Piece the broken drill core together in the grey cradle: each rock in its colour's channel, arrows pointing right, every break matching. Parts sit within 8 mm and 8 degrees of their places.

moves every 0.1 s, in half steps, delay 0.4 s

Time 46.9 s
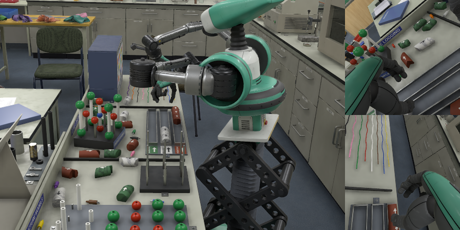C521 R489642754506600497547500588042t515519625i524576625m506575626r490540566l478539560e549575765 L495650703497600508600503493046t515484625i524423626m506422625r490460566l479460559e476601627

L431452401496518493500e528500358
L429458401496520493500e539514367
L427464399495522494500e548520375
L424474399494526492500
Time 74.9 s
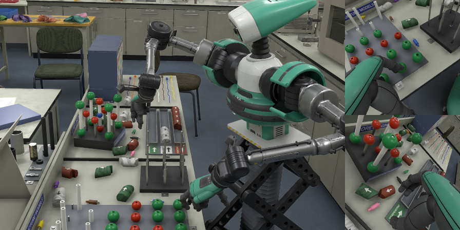C521 R472652635500600500468500595051t515514625i524579625m506579626r490540566l478539560e487579689 L531666520521591536597484483096t515510624i524399626m506396625r490460566l479461560e624603507

R474540506498510501500 L387502562489506512500t500495500i500505500m500505500
R487522503 L386508563490506513500m500501500
R496508501 L387512562490506513500t500488499i500505500m500507499r500500498l500500498
L396520557491504511500t499500500i500501500m501500500r500501500l501500500e401508535
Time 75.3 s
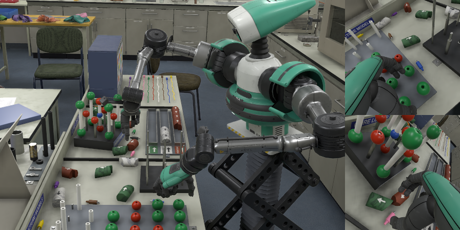C521 R459667638501600500482500598051t515514625i524579625m506579626r490540566l478539560e484586686 L506665533517594529597489479063t515492624i524413625m506415625r490460566l479461560e605604505

L405524549491504511500t500490499i500507499m500506499r500500499l500500499e412508538
L425528538492504509500t500504500i500499500m500499501r500500501l500500501e430512536
L448528528495502507500
L473518515
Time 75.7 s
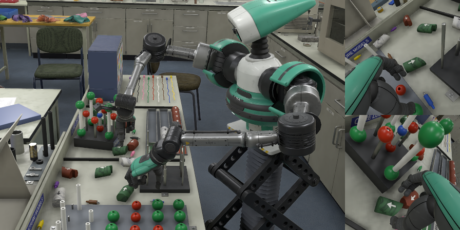C521 R455672639500600500487500599051t515514625i524579625m506579626r490540566l478539560e484589684 L483666545510597522597495475052t515486624i524419625m506419625r490459566l479461559e583606509

L491506502
R503498500
L502500499
R500500500
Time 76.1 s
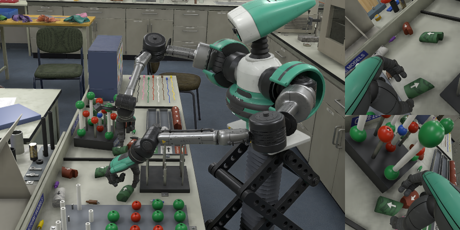C521 R455673639500600500486500599051t515514625i524579625m506579626r490540566l478539560e484589684 L467672554506598517596499472047t515483624i524421625m506421625r490460566l478461559e568608516

R500510500
R500520500
R500530500
R500534500t500504500i500497500m500497500
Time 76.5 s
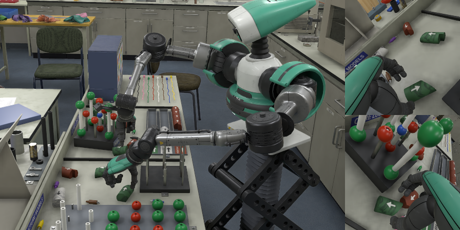C521 R455672639500600500486500599051t515514625i524579625m506579626r490540566l478539560e484589684 L466672555505598517596500473050t515486624i524420625m506421626r490460566l478461560e567609517

R500534500t500507500i500492500m500494500
R500528500i500490500
R500520500t500505500i500495500m500494500
R500514500t500504500i500496500m500494500
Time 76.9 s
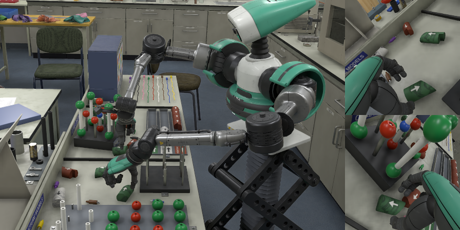C521 R455676639500600500486500599051t515514625i524579625m506579626r490540566l478539560e483591683 L466673555505598517596500473050t515486624i524420625m506421626r490460566l478461560e567609517

Rt500504500m500499500
Rt501510498i500495499m500495498r500500499l500500499
Rt502522494i499490497m500490496r500500497l501500497
Rt502526492i498488497m500487495
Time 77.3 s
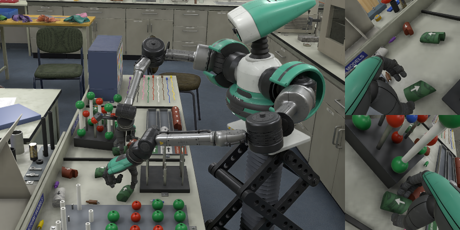C521 R455682639500600500487500599037t515520625i524571625m506574626r490540566l478539560e483594682 L466673555505598517596500473050t515486624i524420625m506421626r490460566l478461560e567609517

Rt502522493i499489497m500489496r500500497l501501497
R500486500t501521494i499488497m499488496r500500497l501501497
R502472499t501520495
R502456499t501519495i498489498m499489497r500500497l500500498e503474503
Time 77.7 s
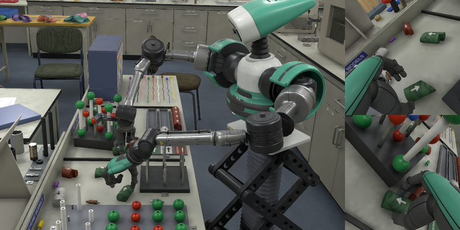C521 R455683639500600500486500599033t515523624i524569625m506572625r490540565l478539559e483594682 L466673555505598517596500473050t515486624i524420625m506421626r490460566l478461560e567609517

R504448505502502499500t501519495m500490497r500500497l500500498
R514452522503510500500t501517496i499491498m500492498l500500498
R526462543500520500500t501515496i500492498r500501498l500501498
R537470571500532500500t500513497i500493498m500493498r500501498
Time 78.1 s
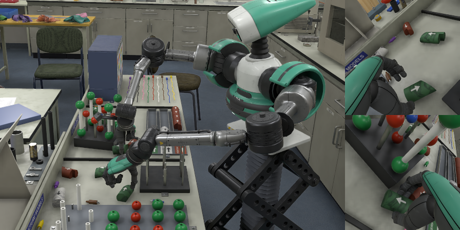C521 R455682639500600500486500599032t515524624i524569625m506571625r490540562l479540555e483593682 L466673555505598517596500473050t515486624i524420625m506421626r490460566l478461560e567609517

R542470593500540500500t500512497i499494498m500494498l500501499
R541478604500546500500t500512498i499495499r500501499l500501499
R540486608500548500500i499494499
R534496611502550499500t501515497i499493499m500493498r499501499
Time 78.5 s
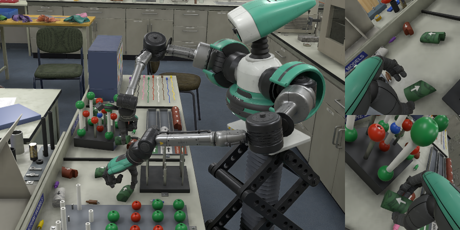C521 R458672643500600500493500600032t515523624i524568625m506571625r490540558l479540553e484588688 L466673554505598517596500473050t515486624i524420625m506421626r490460566l478461560e567609517

R529500612502552499500t501516496r499501499
R526506614502556499500t501515496
R525510613500556500500t501514497m500494498r500502499
R524512611502558499500t501512497i500494498
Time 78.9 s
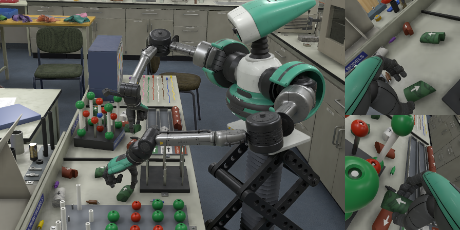C521 R466667662499600499523501597033t515522624i524568625m506571625r490541557l478541551e490588708 L466672555505598517596500473050t515486624i524420625m506421626r490460566l478461560e567609517

R522510612502558499500
R519508612502558499500m500494499
R518506614500558500500t501515497i499493498m500493498
R517502612501556502500t501519496i499491498m499492498e572520541 Le500498500
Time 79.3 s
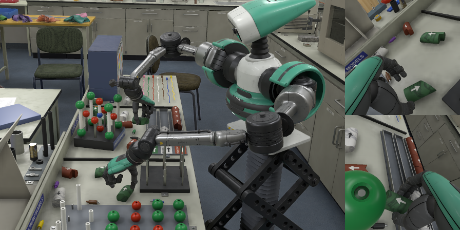C521 R472668685500600499558501581032t515523624i523569626m506571625r490542556l478542551e503595727 L466673555505598517596500473050t515486624i524420625m506421626r490460566l478461560e567609517

R515496610503552500500m499491497e565506534
R514490612503548500500e550496525
R510488610500544500500t501517496m500492498e544490521
R509490606500534500500t501515496i499492498m500493498e532480512 Le498496501
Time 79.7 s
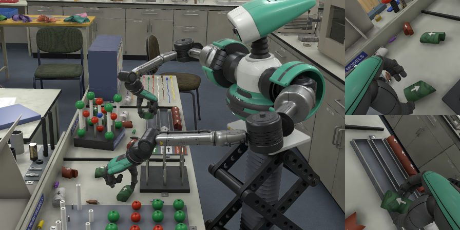C521 R477671708500600499586500551033t515522624i524568625m507571625r490543556l478541551e519604740 L466673555505598517596500473050t515486624i524420625m506421626r490460566l478461560e567609517

R506496597500524500500t501514497i499493498e518476506
R505504577503514500500t501513497m500494498e507480502
R501508554503508500500e500486500
R501508528e500494500
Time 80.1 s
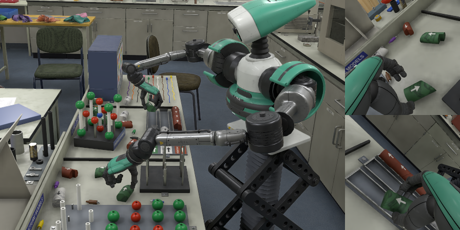C521 R480669731500600499598500518032t515523624i524568625m506571625r490543556l478541551e531604746 L466672555505598517596500473050t515486624i524420625m506421626r490460566l478461560e567608517

Rt501514497e500498500
hold
hold
hold
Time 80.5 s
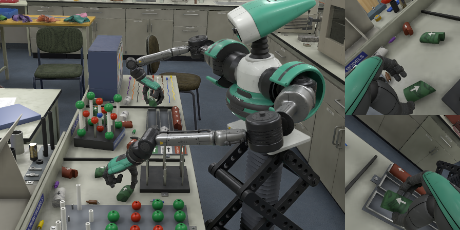C521 R481669747500600499600500506032t515522624i524568625m506571625r490543556l478541551e534600747 L466673555505598517596500473050t515486624i524420625m506421626r490460566l478461560e567608517

hold
R500498497
hold
hold
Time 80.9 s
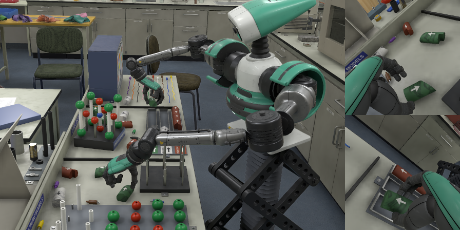C521 R481670749500600500600500505032t515522624i524568625m507571625r490543556l478541551e533599747 L466673555505598517596500473050t515486624i524420625m506421626r490460566l478461560e567608517

hold
R499500498501512502500 L501510502
R500502497501524502500 L503520503
R500508497501522502500 L505532506
R500512500501512502500 L504534507t500497500i500503500m500503500
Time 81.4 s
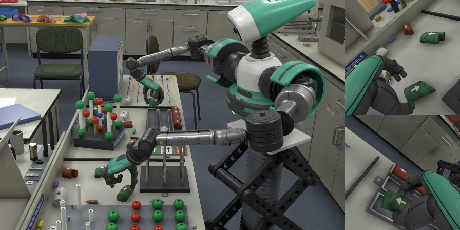C521 R481670749500600500600500505032t515522624i524568625m507571625r490543556l478541551e533599746 L466672555505598517596500473050t515486624i524420625m506421626r490460566l478461560e567608517

R500516500 L502532506t500491500i500508500m500509500
R500518500 L501526504t500497500i500501500m500502499
R500520500 L501520502t501487498i500505499m500505498r500500498l501500499
R501522502 L501512502t500498500i500503500m500504500r499500500l501500500
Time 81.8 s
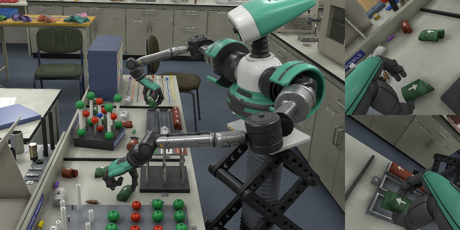C521 R481671748499600501600501494032t515522624i524568625m507571625r490543556l478541551e533599746 L466675555505598517596500473050t515486624i524420625m506421626r490460566l478461560e566610517

R503522503 L501506502t500498500m500504500r500500501
R502518506t501511498i499495499m500495499 Lt499504501i500504501m500498501r500500501
R500512506t500504500i500498500m500498500 Lt500491499i500503500m500502499r500500499l500500499
R498508504t500499500i500501500m500501500 L500500500t502479495i499509498m500508497r500500497l500500497
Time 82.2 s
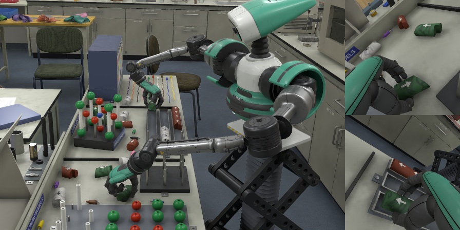C521 R480675748499600501600501492032t515522624i524568625m507571625r490543556l478541551e532600746 L467682556505598517596500473039t515479624i524425625m506426625r490460566l479461559e566612518

Rt500499500i500501500m500501500 Lt503470490i498513496m500514495
R501500502t500499500i500502500m500502500 Lt503474491i498514496r500500497
Rt500497500i500503500m500503500 Li498516496m499514496r500500497l501499498
Rt500497500i500504500m500504500 Lt502476493l501499498
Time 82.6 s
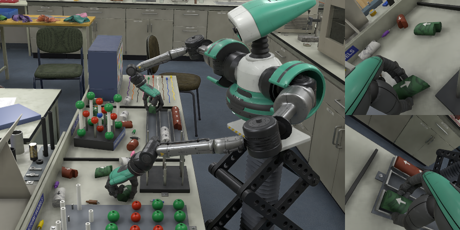C521 R480679749499600501600501491033t515522624i524569625m507571626r490543556l478541551e531600746 L467683556505598517596500473035t515478624i524429626m506427625r490460566l479461559e566613518

Ri500504500r500499502l500499502 Lt502477493i499515496m499513496r500500497l501499498
Rr500498506l501498505 Lt502479494i499513497m500511497r500500497l500500498
R500492500i500502500r500498504l500499504 L499492498t502483496i500509498m500508498l500500498
R500480500r500497504 L500480497t501485496i499507498m500507498r500499497l500500498
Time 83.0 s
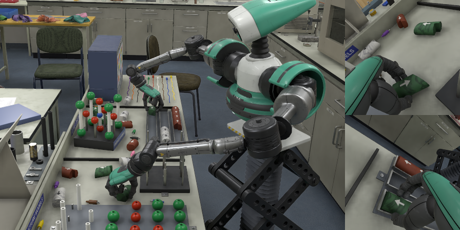C521 R480680750499600501600501492037t515520625i524571625m507573626r490543556l478541551e530600745 L467683556505598517596500473030t515474624i523429625m506429624r490460562l479461556e566613518

R502466499r500498504l500500502 L499464493t501487497i499506499m500506499l500499498
R502452499 L498450491t501488498m500505499
R498448488500496500500 L497448505t501487497i499507498m500506498r499499499l500499499
R494452468500488500500r500500502l500500502 L496456532500498500500t501486497i499508498l500499499
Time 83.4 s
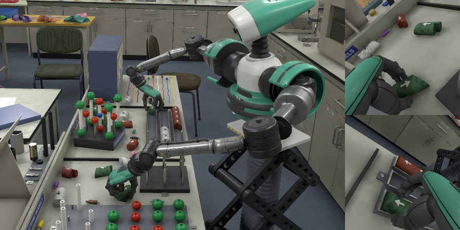C521 R480679750499600501600501492042t515518624i524574625m507576625r490541560l478540555e531600746 L467683556505598517596500473031t515475624i524430625m506430625r490460559l479460554e566613518

R488462439499476498500 L492464565t501487497r500499499e481474508
R480474412499466498500r500501501 L489464588500498500500t501486496r500498499e467470517
R477488396500460500500r500501501l501500501 L489466604t501485496m500507498e463472524
R477500396500460500500 L491468610t501484496e458478531
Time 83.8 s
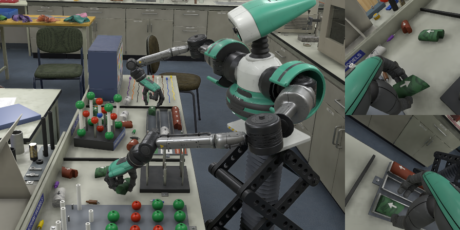C521 R480671749499600501600501493043t515518624i524575625m507576625r490539564l478540557e533599746 L466674556505598517596500473032t515476624i523429625m506429625r490459557l478459552e567610517

R480510412500466500500 L497476613t502482496i500509498m500508498e459482535
R485518434499476498500l500499501 L501480615t502481495i499510498e457484539
R492518460499486498500 L503484615e457486542
L509490616500498500500t502482495e457490545
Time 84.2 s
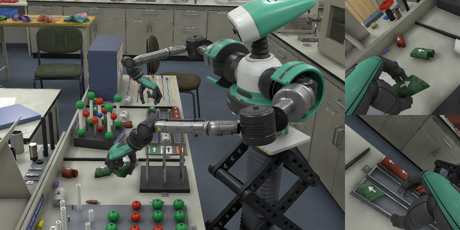C521 R477665735499600501599501511043t515518624i524575625m507576625r490540565l478540558e529599745 L465668569504598517597500474031t515476624i523429625m506430625r490457556l478458551e561604520

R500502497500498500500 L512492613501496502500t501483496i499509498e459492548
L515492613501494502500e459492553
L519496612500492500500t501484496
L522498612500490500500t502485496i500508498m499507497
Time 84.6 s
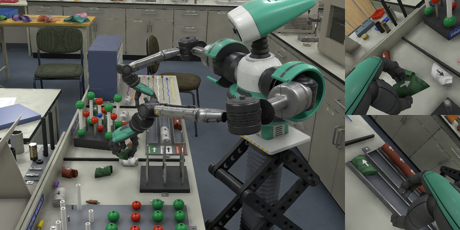C521 R473668718499600501595500532043t515518624i524575625m507576625r490540566l479539560e521601741 L465663595505598517597500474031t515475624i523429625m507429625r490457556l478458551e552601528

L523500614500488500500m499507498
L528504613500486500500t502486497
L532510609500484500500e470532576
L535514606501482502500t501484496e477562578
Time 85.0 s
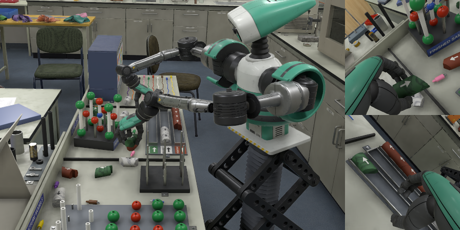C521 R473668718499600501594500533043t515518624i524575625m507576625r490540566l478539560e521601741 L468662616504598517597500477031t515476624i523429625m507430625r490457556l478458551e544599539

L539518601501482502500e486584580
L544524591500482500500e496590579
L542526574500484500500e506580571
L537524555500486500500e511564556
